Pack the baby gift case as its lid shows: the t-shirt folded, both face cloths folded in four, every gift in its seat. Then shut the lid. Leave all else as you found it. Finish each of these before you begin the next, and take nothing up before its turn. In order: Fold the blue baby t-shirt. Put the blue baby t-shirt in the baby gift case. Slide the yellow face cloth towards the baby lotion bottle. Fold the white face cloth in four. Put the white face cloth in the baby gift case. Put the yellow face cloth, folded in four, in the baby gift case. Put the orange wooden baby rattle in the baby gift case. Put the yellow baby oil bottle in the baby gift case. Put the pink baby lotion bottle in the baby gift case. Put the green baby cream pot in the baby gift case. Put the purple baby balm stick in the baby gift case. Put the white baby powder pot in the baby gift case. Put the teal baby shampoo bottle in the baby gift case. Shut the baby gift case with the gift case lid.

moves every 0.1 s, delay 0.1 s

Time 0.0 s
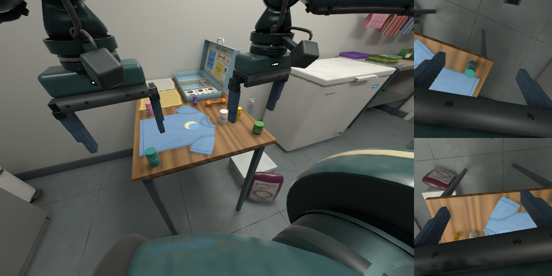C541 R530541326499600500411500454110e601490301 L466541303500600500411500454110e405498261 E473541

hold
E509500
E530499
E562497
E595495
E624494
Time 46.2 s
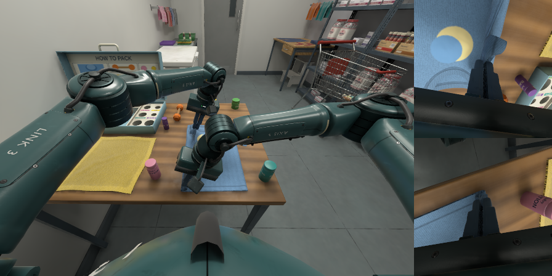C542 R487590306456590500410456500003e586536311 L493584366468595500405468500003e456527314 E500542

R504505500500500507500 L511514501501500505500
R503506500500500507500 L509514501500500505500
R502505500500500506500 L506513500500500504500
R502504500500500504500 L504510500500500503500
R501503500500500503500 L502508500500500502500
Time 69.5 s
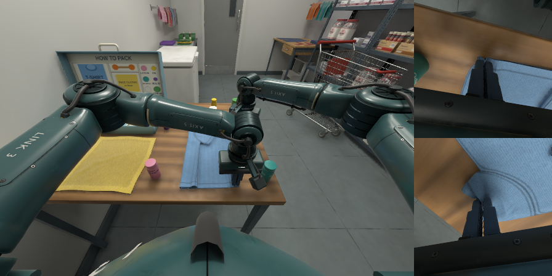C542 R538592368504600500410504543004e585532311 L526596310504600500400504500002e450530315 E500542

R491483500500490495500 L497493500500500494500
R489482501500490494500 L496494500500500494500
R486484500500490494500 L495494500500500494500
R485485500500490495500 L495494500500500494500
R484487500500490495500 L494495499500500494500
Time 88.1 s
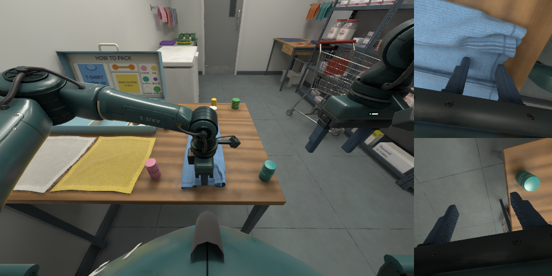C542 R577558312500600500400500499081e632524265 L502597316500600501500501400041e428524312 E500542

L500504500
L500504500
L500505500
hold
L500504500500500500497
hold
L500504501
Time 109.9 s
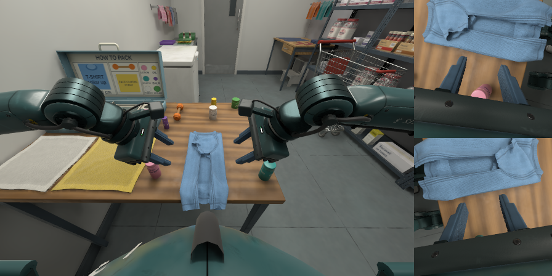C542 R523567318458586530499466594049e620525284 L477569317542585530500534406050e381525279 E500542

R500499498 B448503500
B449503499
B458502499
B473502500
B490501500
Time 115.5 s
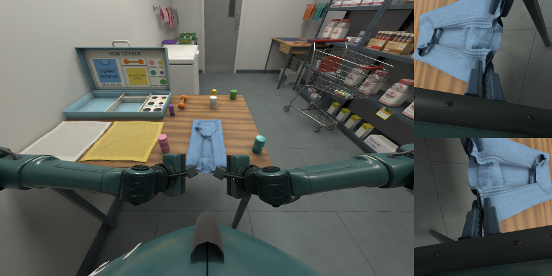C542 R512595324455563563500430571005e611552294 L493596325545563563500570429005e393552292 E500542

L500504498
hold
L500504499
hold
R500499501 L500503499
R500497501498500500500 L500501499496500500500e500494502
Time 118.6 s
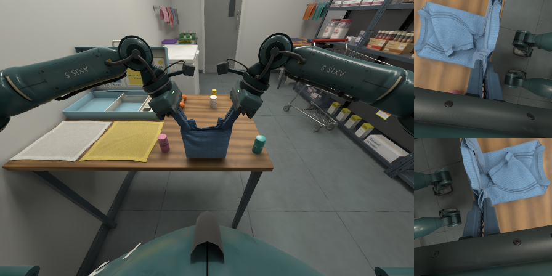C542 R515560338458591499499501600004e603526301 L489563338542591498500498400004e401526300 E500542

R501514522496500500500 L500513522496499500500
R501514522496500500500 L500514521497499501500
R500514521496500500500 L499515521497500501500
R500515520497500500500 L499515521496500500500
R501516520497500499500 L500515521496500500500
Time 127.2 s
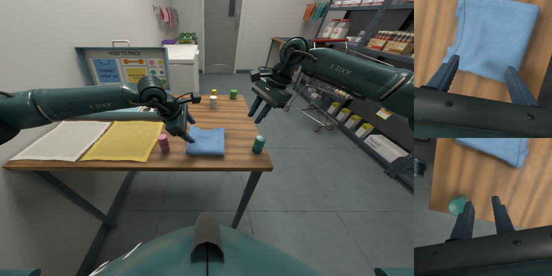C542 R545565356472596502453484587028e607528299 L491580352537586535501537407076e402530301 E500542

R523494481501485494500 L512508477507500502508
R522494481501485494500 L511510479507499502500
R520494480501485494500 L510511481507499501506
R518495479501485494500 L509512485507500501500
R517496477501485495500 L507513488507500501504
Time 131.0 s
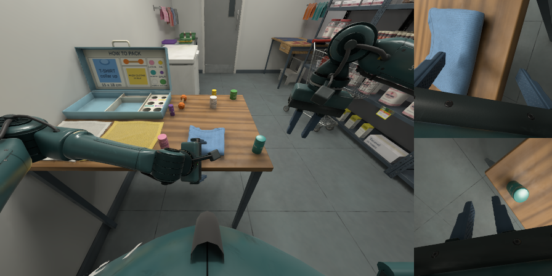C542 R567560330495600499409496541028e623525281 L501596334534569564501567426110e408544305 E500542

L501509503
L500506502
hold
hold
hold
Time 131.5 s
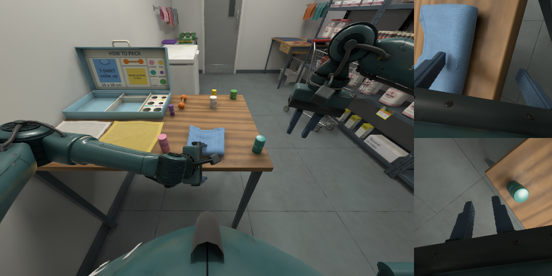C542 R567560329495600499409496541028e623525281 L501601335534569564501568426110e409547305 E500542

hold
L500501501
L500502500
L500504500
L501505499
L501504500
L500504500
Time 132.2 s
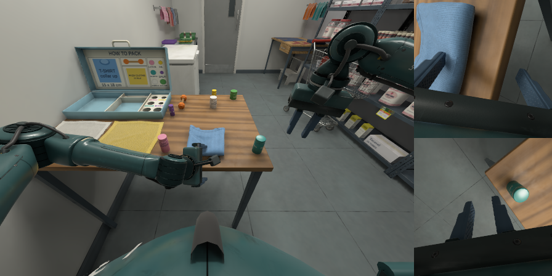C542 R567560329495600499409496541028e623525281 L502602335534569564501567426110e409548305 E500542

L500504500
L500504500e501499501
L500504500
L500504500
L500505499499500500500
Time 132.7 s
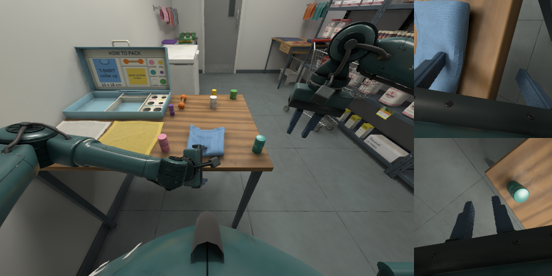C542 R567560329495600499409496541028e623525281 L502604335534569564501568426110e409548305 E500542

L500505499
L500505500
L500500500
hold
L500500500
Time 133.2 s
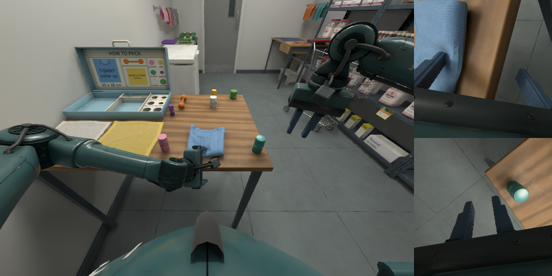C542 R567560330495600499409496541028e623525281 L502605335534569564501568426110e410549305 E500542

hold
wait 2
L500500499499500501497
L500500498499500501488
L500499496
L500500494499501500487
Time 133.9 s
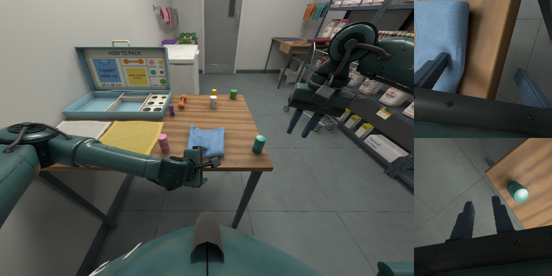C542 R567560330495600499409496541028e623525281 L502604335534570563500567426099e410549305 E500542

L500499494
L500499492498500501485
L500498492
L500499492498500500485
L500498493
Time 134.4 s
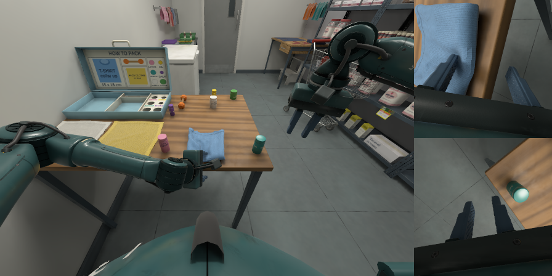C542 R567560330495600499409496541028e623525281 L502602332533570563500567426076e410548305 E500542

L500499492499500500483
L500498493
L500499492498500500484
L500499493
L500500493498500500493
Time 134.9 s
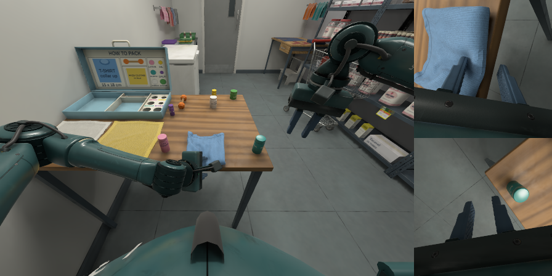C542 R567560330495600499409496541028e623525281 L502599329534569564500568426043e410547305 E500542

L500500495
L500501496
hold
hold
hold
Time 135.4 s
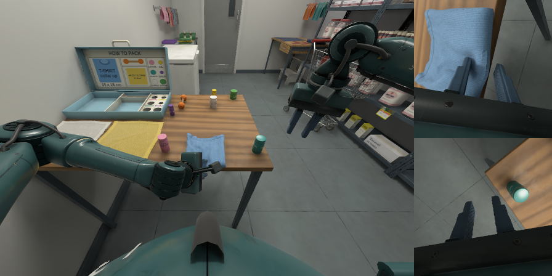C542 R567560329495600499409496541028e623525281 L502599327534570563500567426036e410547305 E500542

L500501498499500500496
L501500498499500500488
L501499497
L500500496499500500489
L500500496
L500500495499500500491
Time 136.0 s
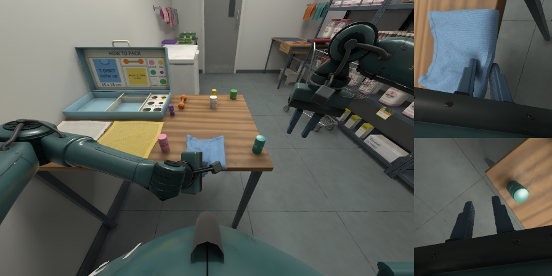C542 R567560330495600499409496541028e623525281 L502597326534569563500567426017e410547305 E500542

L500499496
L500500496498500500495
L500500498
hold
L500501499
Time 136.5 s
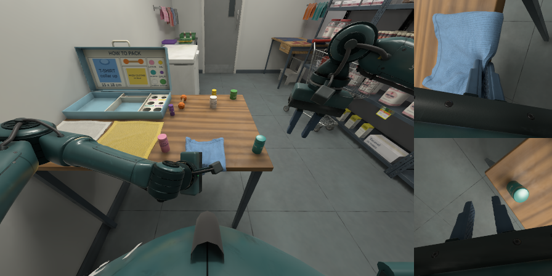C542 R567560330495600499409496541028e623525281 L502596325534570563500567426006e410546305 E500542

hold
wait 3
L500499500
L500497501
L500493502498500500500
L500489503497500500500
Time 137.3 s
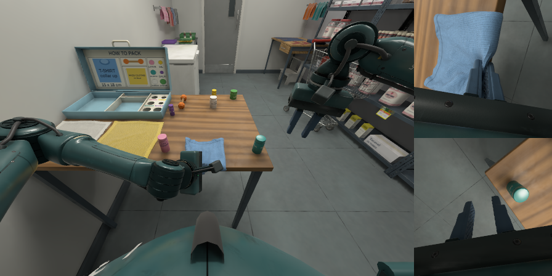C542 R567560329495600499409496541028e623525281 L502595325534570562500566425006e410545305 E500542

L500484504497500500500e499482501
L500480505497500500500e499482500
L500479507496500500500e498484499
L500479509495500500500e497484500
Re500503500 L500480510495500500500e498484499
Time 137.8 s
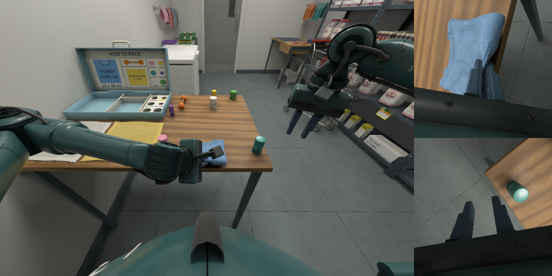C542 R566560330495600499409496541028e623525281 L502587327534574558500562421005e409539305 E500542

L500479511496500500500
L500479512496500500500
L500480512495500500500
L500481512495500500500
L500480512495500500500
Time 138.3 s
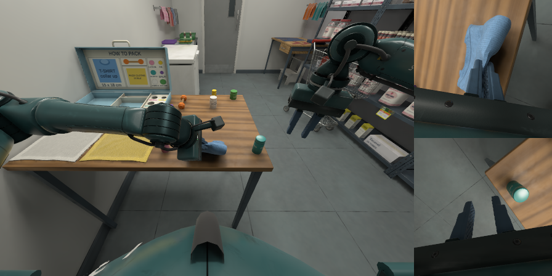C542 R567560330495600499409496541028e623525281 L502576333534579551500554416005e408530305 E500542

L500480513495500500500
L500481513495500500490
L500481513495500500500
L499481513495500500500
L499482514495500500500
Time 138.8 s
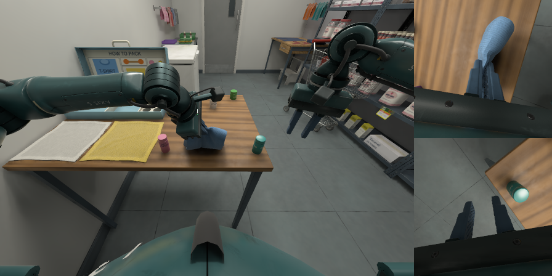C542 R567560329495600499409496541028e623525281 L502565340534584543500546411005e409525305 E500542

L498482515495499500500
L498483514495499500500
L499484513496500500500
L499486511496500500500
L499489509497500500500
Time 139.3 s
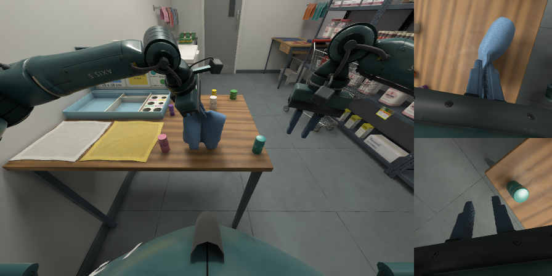C542 R567560329495600499409496541028e623525281 L501556347534587535500538407005e412522306 E500542

L500493506498500500500
L500495504
hold
hold
L500500500499500500500
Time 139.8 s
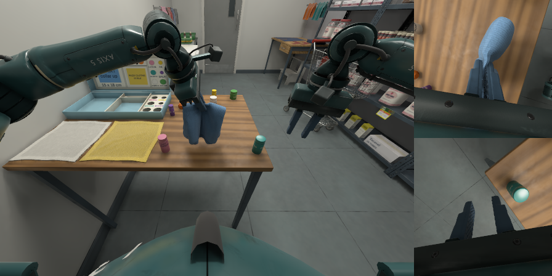C542 R567560329495600499409496541028e623525281 L501552350533588532500534406005e414520306 E500542

hold
hold
hold
hold
hold
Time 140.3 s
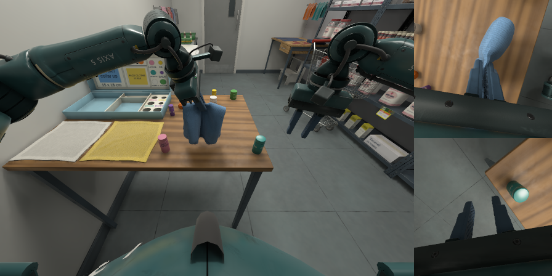C542 R567560329495600499409496541028e623525281 L501552350533589532500534406005e414520306 E500542

hold
hold
hold
hold
hold
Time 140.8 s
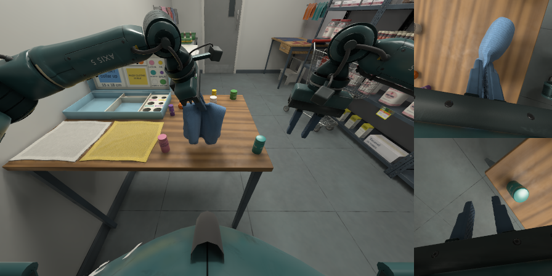C542 R567560329495600499409496541028e623525281 L501552350533589532500534406005e414520306 E500542

hold
hold
hold
hold
hold
hold
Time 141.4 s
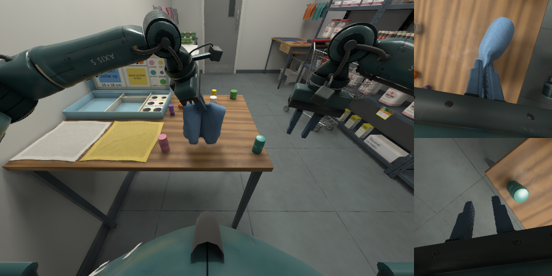C542 R567560329495600499409496541028e623525281 L501552350533589532500534406005e414520306 E500542

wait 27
B502500500
B512500500
B527499500
B542499501
B552499501
B556499501
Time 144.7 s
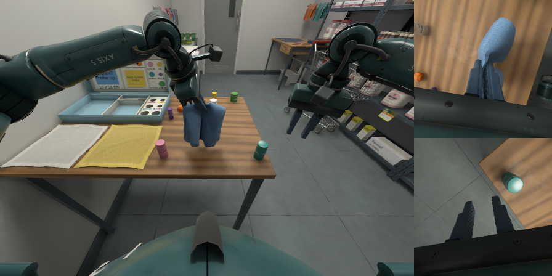C542 R567560330495600499409496541028e623525281 L501552350533589532500534406005e414520306 E500542

B554499501
B547499501
B535500500
B518500500
hold
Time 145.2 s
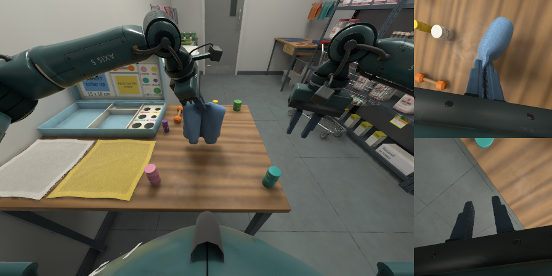C542 R567560329495600498409496541028e623525281 L501552350533589531500533406005e414520306 E500542

hold
hold
hold
hold
hold
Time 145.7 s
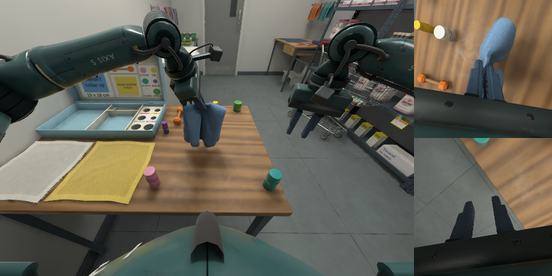C542 R567560329495600499409496541028e623525281 L501552350533589532500534406005e414520306 E500542

hold
hold
L500500504
L500501509501500500500
L501501516
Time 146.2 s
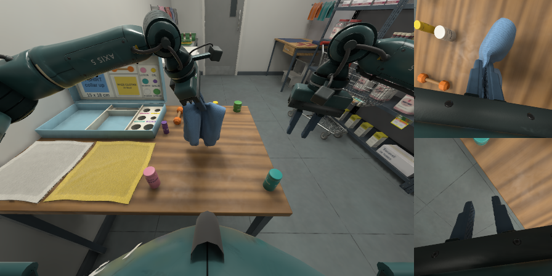C542 R567560330495600499409496541028e623525281 L501552351533589532500534406005e414520306 E500542

L501502523502500500500
L502502529503500500500
L502502533503500500500
L502502535503500499500
L501503535503500499500
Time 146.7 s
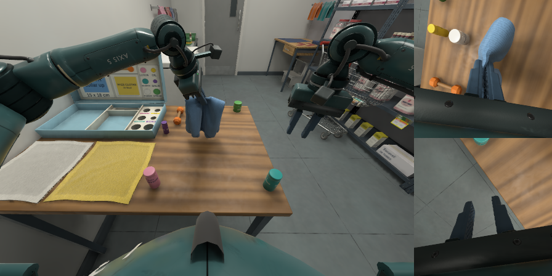C542 R567560329495600499409496541028e623525281 L502553364533587535500537407005e419522309 E500542

L501503532503500500500
L501504528503500500500
L501507521503500500500
L500510514
L500512505
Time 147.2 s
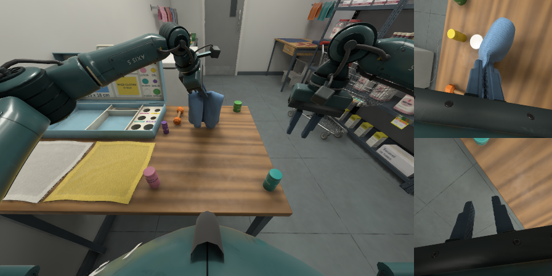C542 R567560329495600499409496541028e623525281 L502556380534585539500542409005e426524311 E500542

L500513497
L500514491
L500513488
L500512485
L500512483
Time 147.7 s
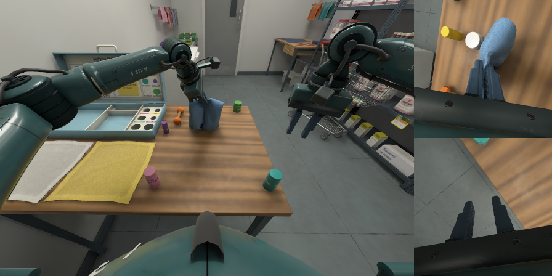C542 R567560329495600499409496541028e623525281 L502562378534585540500542409005e424528311 E500542

L500512483
L500512484
L500513484
L500514484
L500513484
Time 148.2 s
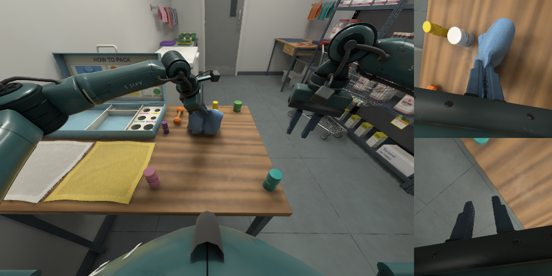C542 R567560329495600499409496541028e623525281 L502569369534585540500542409005e418530310 E500542

L500513484
L500514484
L500514485
L500514485
L500514485
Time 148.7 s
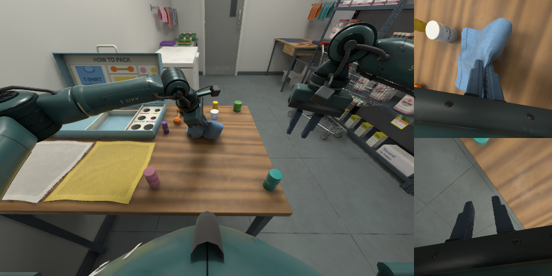C542 R567560329495600499409496541028e623525281 L502576361534585540500542409005e414533308 E500542

L500514485
L500514485e495504498
L500514485500500500500e495502498
L500513486501500500500
L500513486502500500500
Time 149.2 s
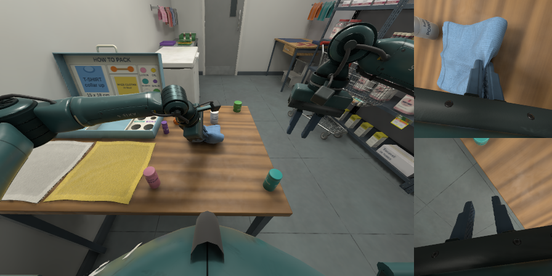C542 R567560329495600499409496541028e623525281 L502584353534585540500543409005e412536307 E500542

L500513486503500500500
L500512487503500500500
L500511487503500500500
L500510489503500500500
L500509490503500500500
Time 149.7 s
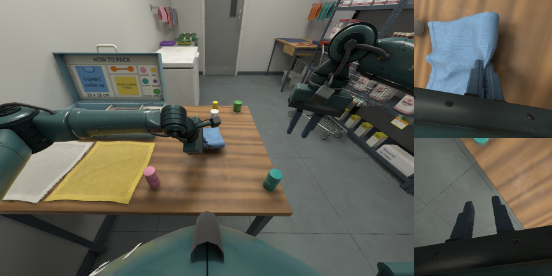C542 R567560329495600499409496541028e623525281 L502590345534583544500547412005e410539306 E500542

L500507493
L500504496501500500500
L500502498
hold
hold
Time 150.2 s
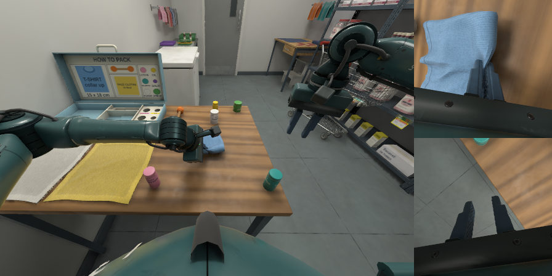C542 R567560330495600499409496541028e623525281 L502593342534581547500550413005e409542305 E500542

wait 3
L500500500500500500509
hold
L500499499500500500510
L500498498500500500506
L499497497500500500503
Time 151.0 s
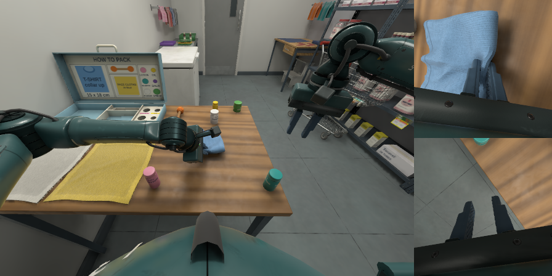C542 R567560329495600499409496541028e623525281 L502593342534581547500550413015e409542305 E500542

L498497494
L498497491500501500505
L497496490500501501500
L497493490499501502500
L498489492497503504500
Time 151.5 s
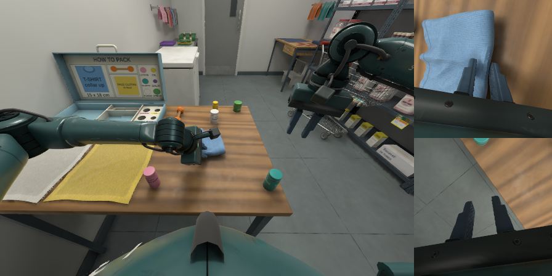C542 R567560329495600499409496541028e623525281 L501592338534582547499550413021e407541305 E500542

L498485495496505507505
L498479499494506509500
L498477501493508510503
L498476502493509511500
L498480504495510511500
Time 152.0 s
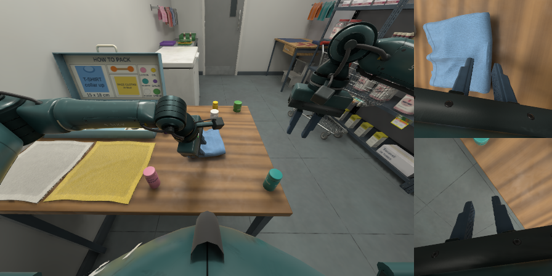C542 R567560329495600499409496541028e623525281 L500583336527589537485542410029e410532306 E500542

L500484507496511509500
L500490510497513508503
L500494513499514508500
L501497514500514508500
L501499515501514508500
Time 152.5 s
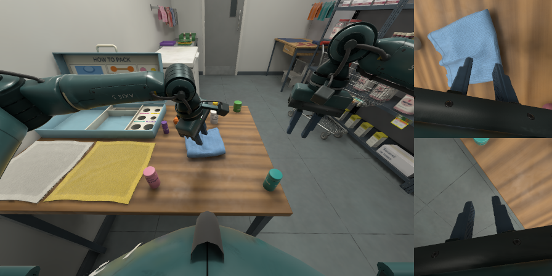C542 R567560329495600499409496541028e623525281 L500575340518595526458531414032e416526308 E500542

L500499515501515507503
L500499515501515507500
L501498514500515507500
L501498515500515507500
L501499515501515507500
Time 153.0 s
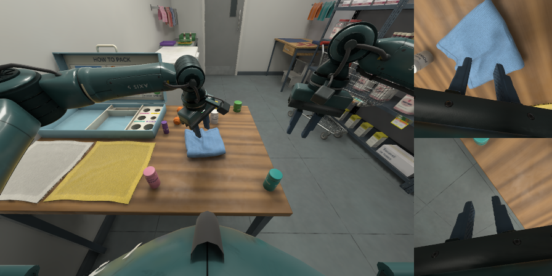C542 R567560329495600499409496541028e623525281 L500574348511597522433524430035e423524310 E500542

L500499515501515507500
L500498515500515507504
L501498515500514507500
L501499514501514507500
L501500514501515507500
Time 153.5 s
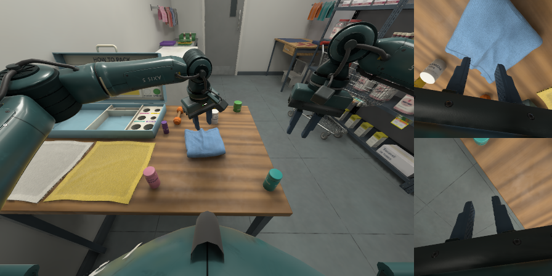C542 R567560329495600499409496541028e623525281 L500573356505598520414514451039e430523312 E500542

L500501514501515506500
L501503514502515506500
L501506512502516505500
L502507511502516504500
L501507511503515503500
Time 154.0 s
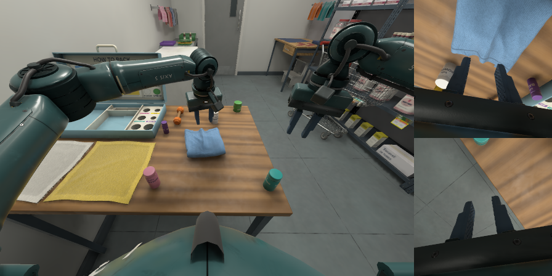C542 R567560329495600499409496541028e623525281 L501575364500598522403505478039e436523313 E500542

L501507510503513503500
L501505507502510503500
L501503505501507502500
L500502503
L500501501500501500500
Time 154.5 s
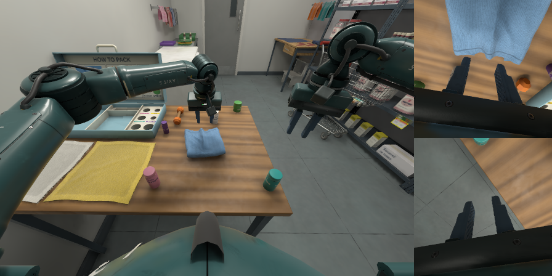C542 R567560329495600499409496541028e623525281 L502578368500597526400500500039e437525314 E500542

hold
hold
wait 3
L500500499
hold
hold
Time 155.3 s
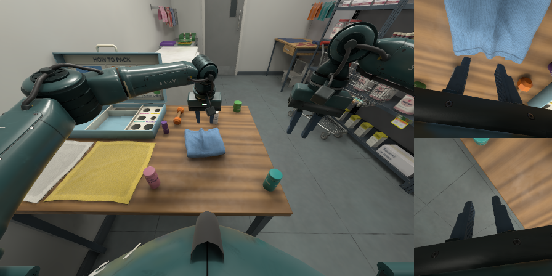C542 R567560329495600499409496541028e623525281 L502578368500597526400500501039e438525314 E500542

hold
L499502501500499500500
L498505502499498500500
L496509504497496499500
L495512505496494499497
L495514505496493499500
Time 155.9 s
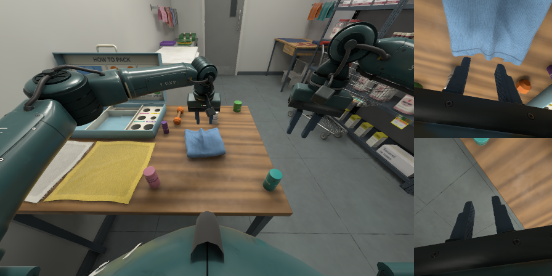C542 R567560330495600499409496541028e623525281 L501580369500597524400501497039e438526314 E500542

L495515505496494499497
L496517504497495499500
L497517503498496499496
L498516502
L499514500500500500494
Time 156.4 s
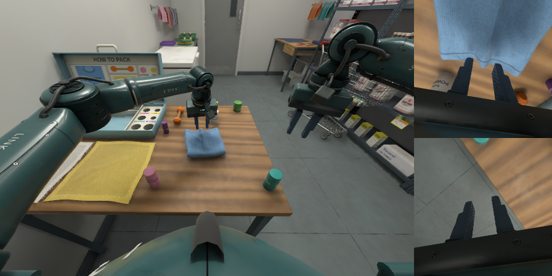C542 R567560329495600499409496541028e623525281 L498588371500598518401502487031e440531315 E500542

L500510500500500500500
L500506500
hold
L500501500
L500500500500500500492
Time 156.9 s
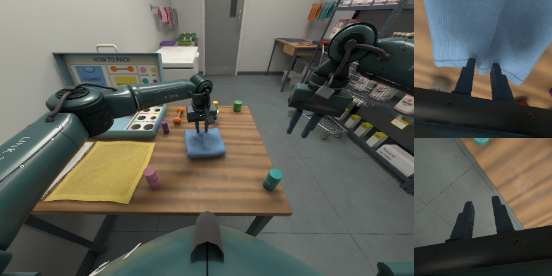C542 R567560329495600499409496541028e623525281 L498593371500598517401502486025e440534315 E500542

hold
hold
hold
L500500500500500500493
hold
